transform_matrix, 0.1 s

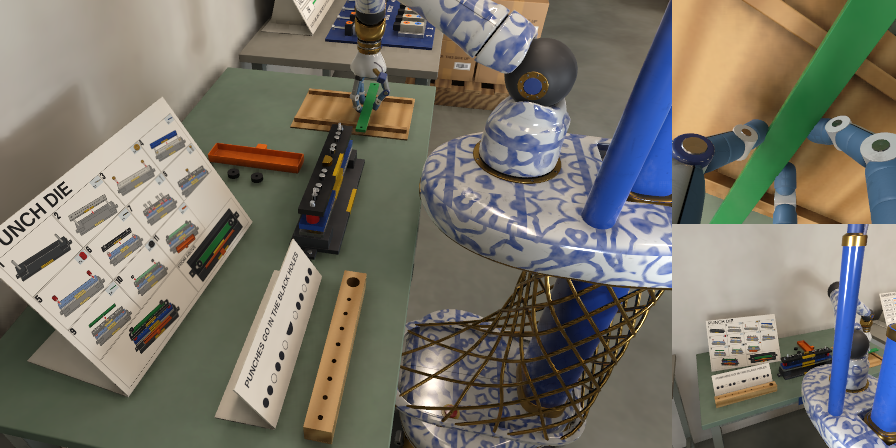R 399 -389 855, 0 0 -100, 100 0 0, 33, tips 0 -22 148, 22 14 147, -22 14 147. Base. Camera 233 854 1530, 15 -73 -66, -98 -20 0
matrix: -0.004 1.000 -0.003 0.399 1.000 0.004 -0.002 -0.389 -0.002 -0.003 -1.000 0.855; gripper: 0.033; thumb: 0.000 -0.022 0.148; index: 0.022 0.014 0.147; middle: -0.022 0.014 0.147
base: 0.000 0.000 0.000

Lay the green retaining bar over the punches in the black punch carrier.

matrix: -0.003 1.000 -0.003 0.397 1.000 0.003 -0.002 -0.381 -0.002 -0.003 -1.000 0.880; gripper: 0.019; thumb: 0.000 0.003 0.136; index: 0.013 -0.004 0.140; middle: -0.013 -0.004 0.140
